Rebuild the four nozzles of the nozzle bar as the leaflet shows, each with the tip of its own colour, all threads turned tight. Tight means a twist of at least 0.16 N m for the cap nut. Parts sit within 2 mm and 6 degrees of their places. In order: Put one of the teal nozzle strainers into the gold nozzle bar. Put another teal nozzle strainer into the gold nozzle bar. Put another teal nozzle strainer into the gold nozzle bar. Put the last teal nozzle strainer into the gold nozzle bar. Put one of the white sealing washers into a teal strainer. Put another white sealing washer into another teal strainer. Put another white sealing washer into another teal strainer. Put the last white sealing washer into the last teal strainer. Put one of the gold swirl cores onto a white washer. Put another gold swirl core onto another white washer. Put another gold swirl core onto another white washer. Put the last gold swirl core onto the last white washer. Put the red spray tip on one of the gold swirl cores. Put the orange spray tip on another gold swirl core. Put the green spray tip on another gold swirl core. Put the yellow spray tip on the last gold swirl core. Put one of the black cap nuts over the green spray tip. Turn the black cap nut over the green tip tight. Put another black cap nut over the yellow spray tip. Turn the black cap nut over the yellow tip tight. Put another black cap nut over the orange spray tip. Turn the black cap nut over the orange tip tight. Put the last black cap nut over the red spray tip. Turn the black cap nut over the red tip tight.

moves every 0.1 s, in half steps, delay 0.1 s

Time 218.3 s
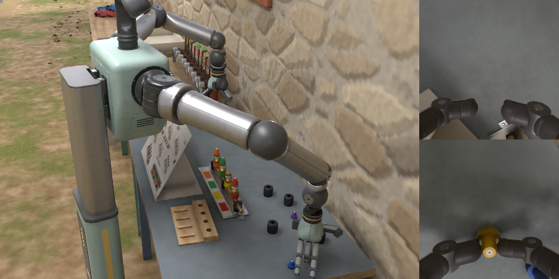C527 R578752530499600497473497404012t500484629i523599632m500514630r477600632e535630498 L508705733500600500591500460020t500520629i523398629m500482630r477398629e440602735

Rt500501498i500502498m500497498r500501499
Rt500503497i500499501m500494496r500498502
Ri500495504m500493496r500495504
Rt500505498i500494505m500493497r500493505
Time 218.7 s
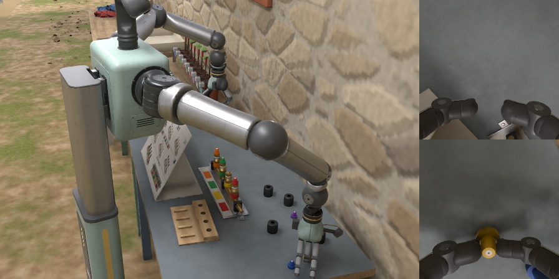C527 R578752530499600497473497404010t500485628i523598634m500512629r477598633e535629498 L508705733500600500591500460020t500520629i523398629m500482630r477398629e440602735

Ri500494505r500493505
Ri500495504r500493505
Ri500496503m500493497r500493504
R498496500r500493504
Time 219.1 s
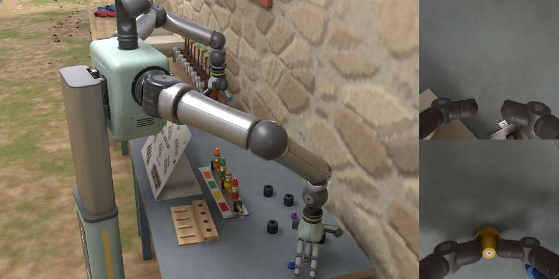C527 R578752530499600497473497404009t500486628i523591639m500512630r477591639e535630498 L508705733500600500591500460020t500520629i523398629m500482630r477398629e440602735

R496486501
R493476505i500499501r500494503
R487464523
R478456544500502500500r500495503
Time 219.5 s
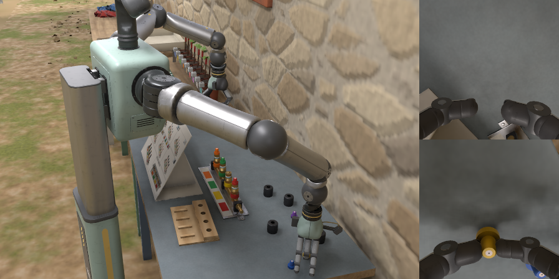C527 R578748531499600497473497404009t500486628i523589640m500512630r477583643e534629497 L509705733500600500591500460020t500520629i523398629m500482630r477398629e440602735

R468454567500504500500r500496502
R460454582500506500500
R454458591500506500500
R456462593498506500500
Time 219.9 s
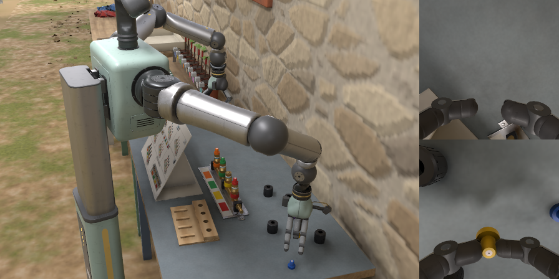C527 R570739547500600497469497405009t500486628i523589640m500512630r477579645e535626497 L508705733500600500591500460020t500520629i523398629m500482630r477398629e440602735

R454464593498508502500e536488555
R454466593500508502500e534488555
R454466593500508500500e533494561
R452466593500508500500e532494566 Le504500499
